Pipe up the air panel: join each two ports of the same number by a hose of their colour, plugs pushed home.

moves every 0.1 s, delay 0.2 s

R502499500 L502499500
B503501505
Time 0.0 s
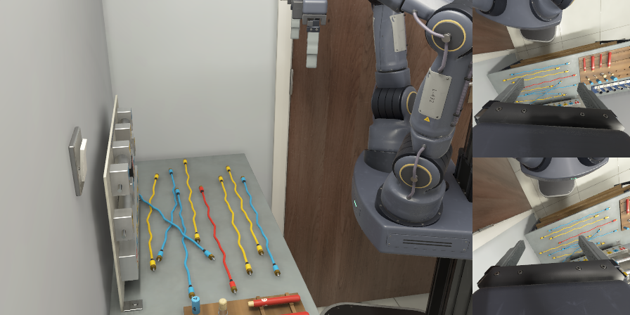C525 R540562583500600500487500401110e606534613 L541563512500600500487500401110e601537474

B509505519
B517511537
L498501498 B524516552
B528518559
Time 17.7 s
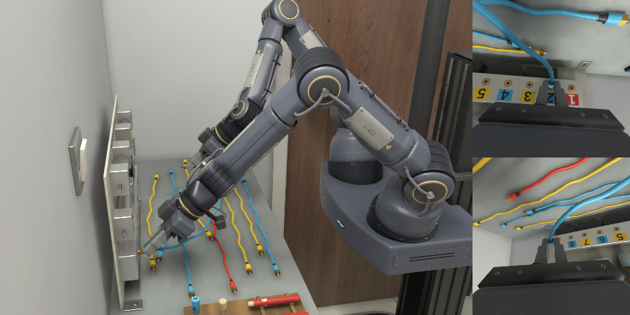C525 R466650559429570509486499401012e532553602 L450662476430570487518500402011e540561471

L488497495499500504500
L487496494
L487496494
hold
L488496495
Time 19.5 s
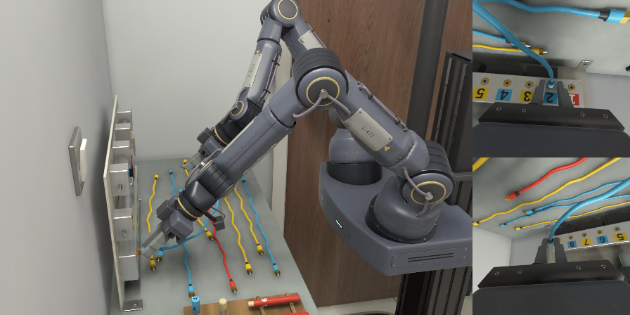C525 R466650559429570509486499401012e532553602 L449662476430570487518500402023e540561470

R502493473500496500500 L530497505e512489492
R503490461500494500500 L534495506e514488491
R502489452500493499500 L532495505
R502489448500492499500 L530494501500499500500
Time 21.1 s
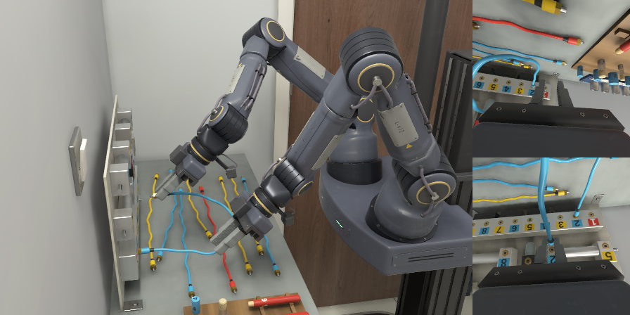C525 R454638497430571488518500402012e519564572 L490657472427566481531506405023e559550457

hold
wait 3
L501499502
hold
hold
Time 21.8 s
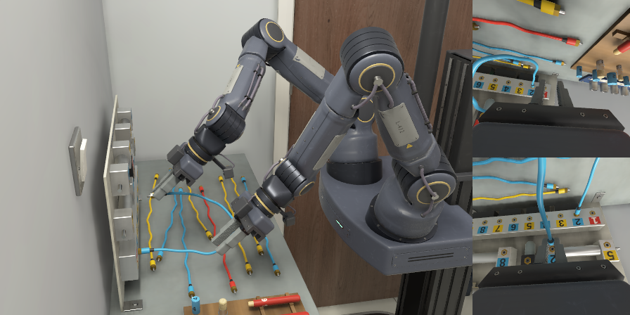C525 R454638497430571488518500402012e519564572 L490657472427566481531506405023e559549456

hold
R494497499
R488495498
R488496499
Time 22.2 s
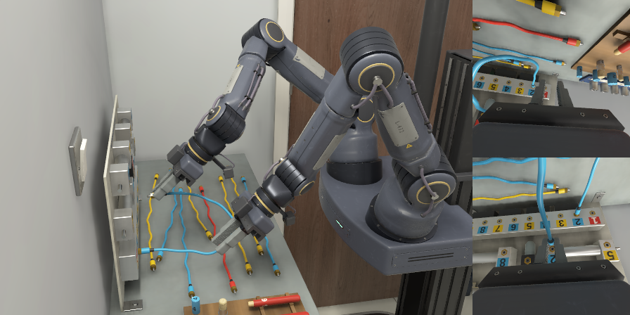C525 R453638497430570488518500402012e519565571 L490657472427566481531506405023e559549457

R490498499
R490498500499500501500
R490499500500500502500
R489499501500500502500
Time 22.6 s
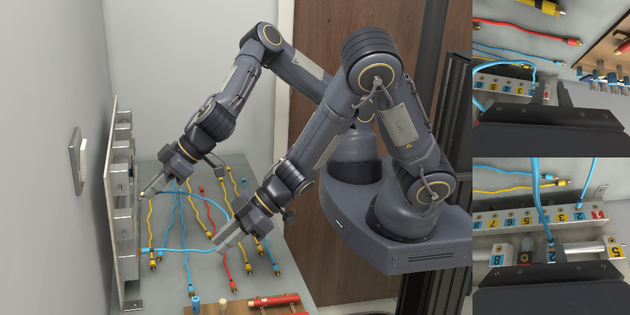C525 R448637496430571487518500402012e518566571 L490657472427566481531506405023e559549457

R488499501500501502500e495508499
R488499502
R489499502
hold
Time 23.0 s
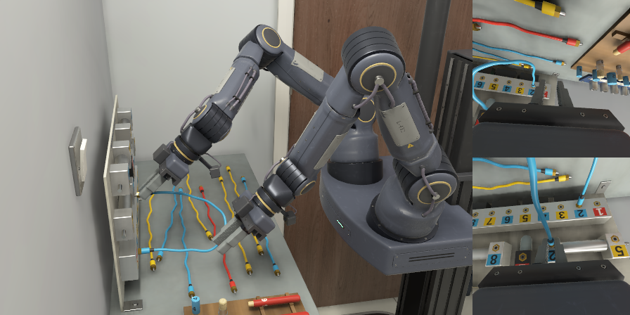C525 R446637496430570488518500402012e516569570 L490657472427566481531506405023e559550457

hold
R489499502
R488499502
R486499502499501504500
R485499503
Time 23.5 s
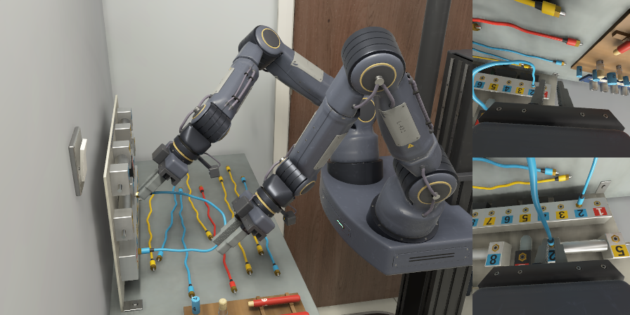C525 R446637496430570488518500402012e516569570 L490657472427566481531506405023e559550457

hold
hold
hold
hold
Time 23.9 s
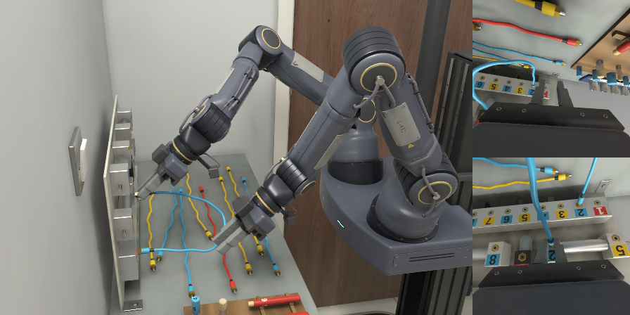C525 R445637495430570487518500402012e516569570 L490656472427566481531506405023e559550457

R486498502
R484498502
R483498502
R482498503
hold
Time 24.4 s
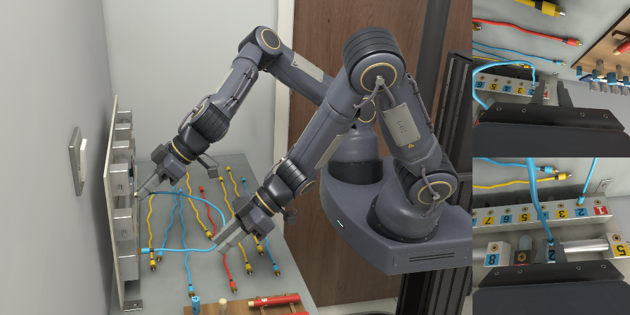C525 R445637495430570487518500402012e516569570 L490656472427566481531506405023e559550457

hold
R492499502500501502500
R500499501500500500512
R501499501
R501499501
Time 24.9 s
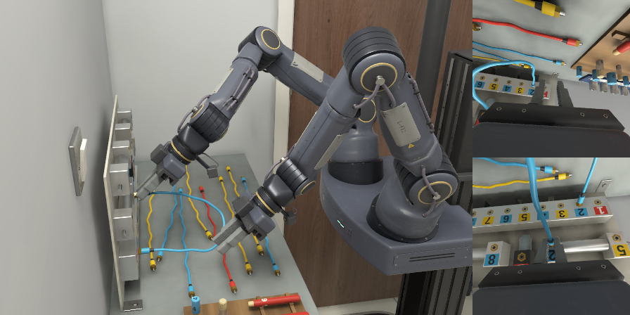C525 R445637495430570487518500402012e516569570 L490657472427566481531506405023e559550457

hold
R506498501 L502499501500499501500
R519498504 L503501501500497500500
R533497507 L505503502500496500500
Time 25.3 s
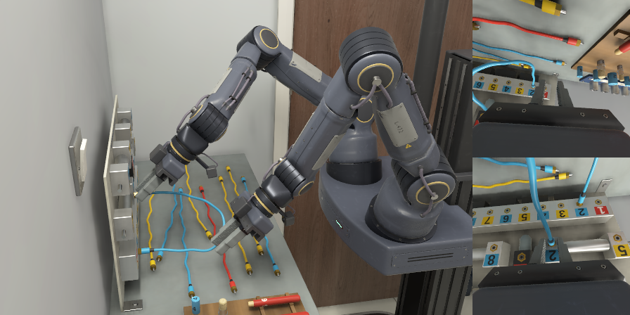C525 R444637495430570487518500402024e516569570 L489657472427566481531506405023e559549457

R536494508 L508503502500494500500
R534494510500501499500e510486510 L510504502500492500500
R530499523500507499500 L511505503499490500500
R528505539500513499500 L512506503499489499500
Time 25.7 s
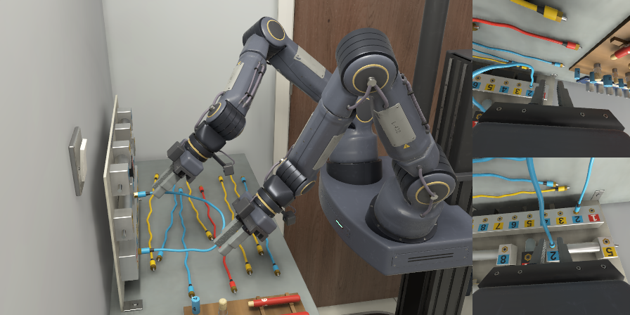C525 R457635498430570487518500402024e522561574 L492658472429566475538506408023e556550459

R525508549499516499500 L513507503500488498500
R522510554499519499500 L514507503500487499500
R519512555500520499500 L515507504500487499500
R517513555501519499500 L515507504500486498500
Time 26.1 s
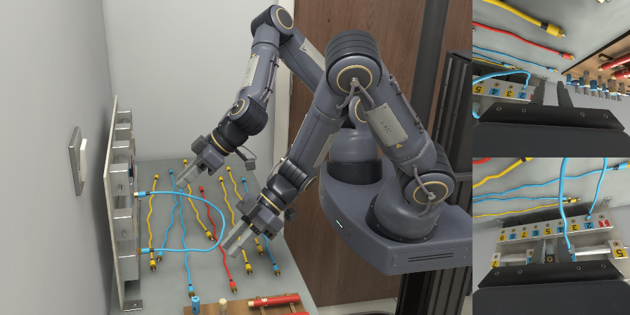C525 R469638515430571500499499400024e527554581 L497661474435567463553505415023e551553465

R516512555500519499500e505496516 L515507504500485498500
R516513556500520499500 L515507504500485498500
R516514555500519498500 L515507505501486497500
R516514554500519499500 L515506505501486497500
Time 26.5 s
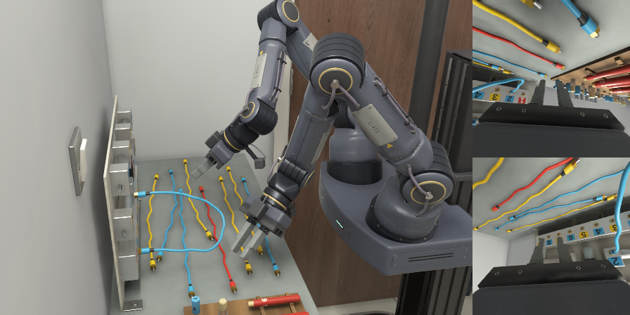C525 R475642536432572517474499403024e530552585 L503664475445568452568504427023e547555469

R516514554500519499500 L514506506500485498500
R516515554501519499500 L512505506500485498500
R517517553501519500500 L511504508501485498500
R517518552501519500500 L509504508501485499500
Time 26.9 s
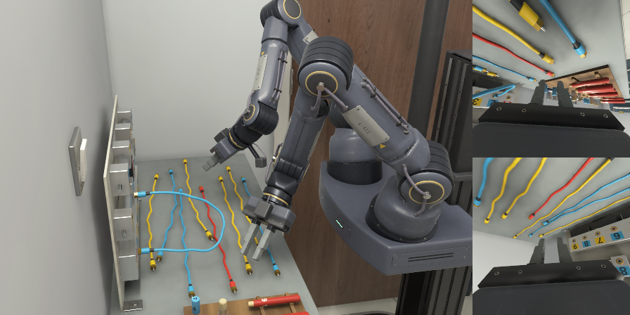C525 R482649559441573535448499415024e532551592 L509667477459570442582501443023e542557475

R516520550501519500500e493508512 L506503508500486500500
R515523548501519501500e489512511 L503502509499487500500
R512524543502518501500e485515508 L500502508499487500500
R507523534502515501500 L496502506500488500500
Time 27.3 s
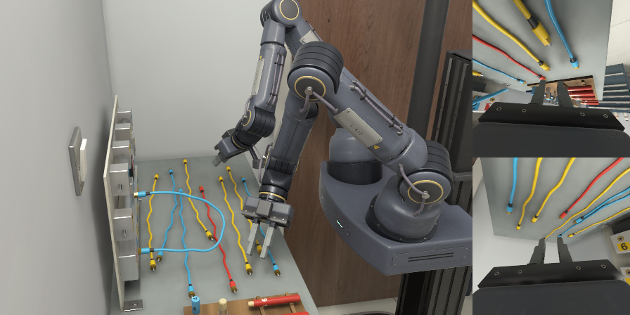C525 R489658585455572553424500436024e530554598 L512669481475571434594500465023e538562480

R496521518501509500500 L490501502500490500500
R488516504 L487500498500493500500
R491509498 L491499497500496501500
R498502498 L497499498
